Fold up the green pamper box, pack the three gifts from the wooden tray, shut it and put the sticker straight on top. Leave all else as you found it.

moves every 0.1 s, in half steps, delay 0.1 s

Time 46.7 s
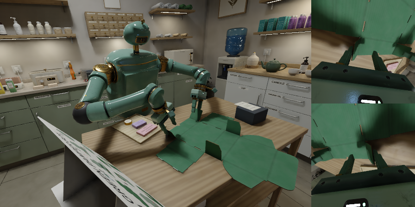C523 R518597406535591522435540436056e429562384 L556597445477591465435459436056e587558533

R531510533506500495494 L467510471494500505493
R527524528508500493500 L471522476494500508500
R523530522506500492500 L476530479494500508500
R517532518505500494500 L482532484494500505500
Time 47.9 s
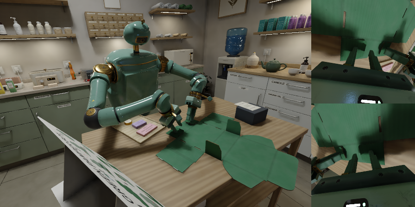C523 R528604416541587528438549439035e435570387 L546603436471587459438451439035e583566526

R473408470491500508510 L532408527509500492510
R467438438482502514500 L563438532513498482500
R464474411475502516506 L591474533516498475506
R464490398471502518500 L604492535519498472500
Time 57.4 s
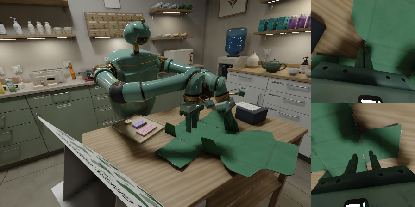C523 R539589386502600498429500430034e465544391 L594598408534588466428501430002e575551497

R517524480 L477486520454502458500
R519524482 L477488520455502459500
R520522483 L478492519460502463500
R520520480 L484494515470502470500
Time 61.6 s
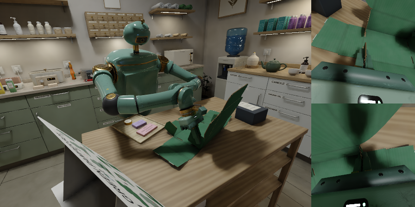C523 R546601380531590470429501430002e457556389 L562602441553565445428500431002e581571525

L513512490556500552500
L510512490556500549500
L509514492553500547500
L508514496548500543500
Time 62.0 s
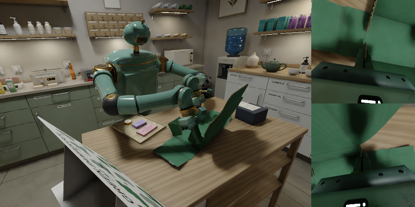C523 R546601380531590470429501430002e457556389 L565604438521595478428500431002e582562515

R498502493496500499500 L507514498544500538500
R494506495484500491500 L504510498536500532500
R490508500476500482500 L503508500528500523500
R489510502474500481500 L502504501516500512500
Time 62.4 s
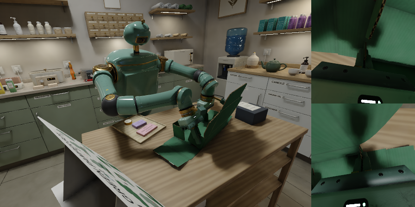C523 R546601380534588467429501430002e455557388 L566607437491599508428499431002e578557504

R490510500478500483500
R492514501482502487500
R493514500486502492500
R494514498490502497500
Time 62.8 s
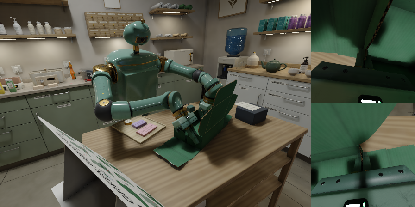C523 R544602381548575454429501430002e448562387 L567607436487598513428500430002e576556501

hold
hold
L498498503505500504528
hold
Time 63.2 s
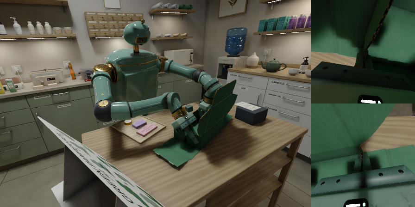C523 R544602381548574453429501430002e447562387 L567607436487598513428500431002e576556501

R497514498494500498500
hold
L503494500500500500500
L502464501492502494500
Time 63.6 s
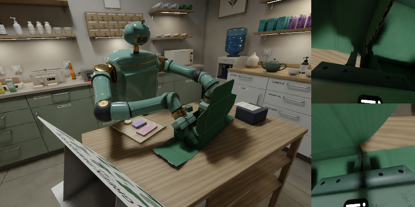C523 R544602381548574452429501430002e447562387 L566607437487598514428500431030e576556500

L503430500484502485500
L506414495477500478500
L514418491470500473487
L549444491458498473500
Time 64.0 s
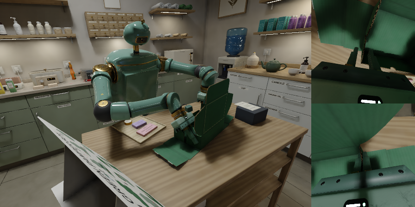C523 R544602381548574452429501430002e447562387 L568593436500600500428500431030e580550505

L582474501451498479493
L594500525464500491500
L590516547480500503496
L585528561489500512500
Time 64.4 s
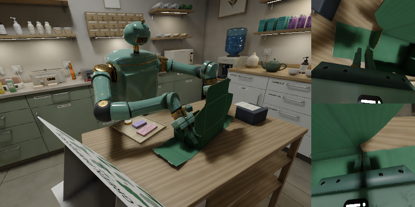C523 R544602381548574452429501430002e447562387 L584588439512595472428489432005e586554521

L580532567492500514495
L580536570495500514500
L572544564496502515500
L548572543506504519500
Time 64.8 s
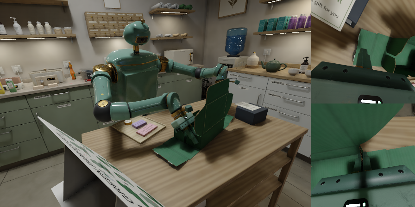C523 R544602381548574452429501430002e447562387 L602595454502594466429477433000e587559539

L520590517514506518500
L493562492512504511500
L479520482503500502500
L479492482494498501500
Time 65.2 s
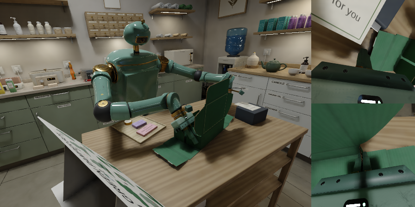C523 R544602381548574452429501430002e447562387 L605609456491596472430474434000e586564539

L485482484486498502500
L486468485479496504500
L480458480476496505500
L474456475480496507500
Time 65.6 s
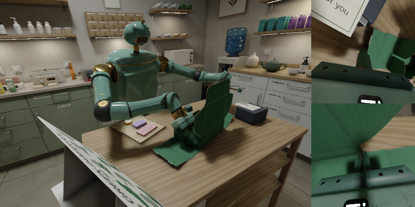C523 R544602381548574452429501430002e447562387 L602604454490592461432465435000e586565541

L470454470484496508500
L467456468485498506500
L467460468488498506500
L478476479
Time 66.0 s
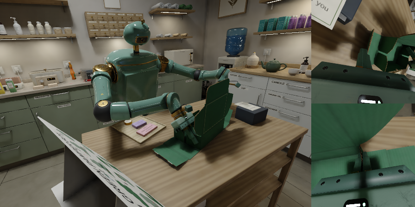C523 R544602381548573452429501430002e447562387 L596594448487586451435455439000e586564543

L492492491497500500500
hold
hold
L492524491497502508500
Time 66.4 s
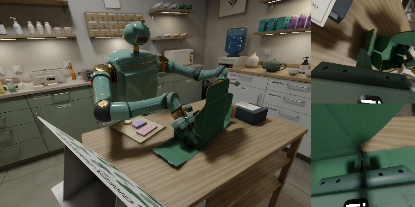C523 R544602381548573452429501430002e447562387 L594592446487585449436453439000e586564542

L487550488496502512500
L490566493502504507500
L496568499511504498500
L495550496514504495500
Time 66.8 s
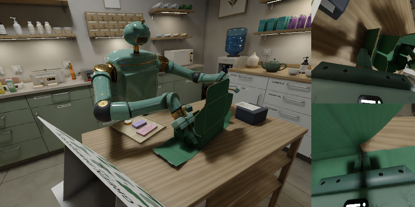C523 R544602381548574452429501430002e447562387 L593602445482585450437451440000e584568541

L493526492512502494500
L488500489502498494500
L484488485494496498500
L482478484489496502500
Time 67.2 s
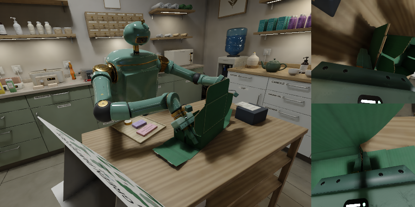C523 R544602381548574452429501430002e447562387 L591607443485587454435456438000e584570538

L483472482487496500522
L488472489488496499500
L487476490491498498500
L493490492495498496500
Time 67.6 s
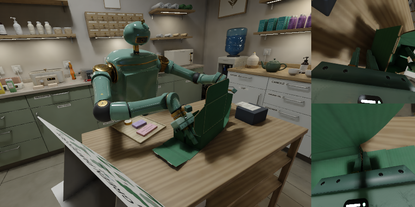C523 R543602380548574452429501430002e447562387 L589601442487584447437452439021e584569540

R503514502
L498500496
hold
hold
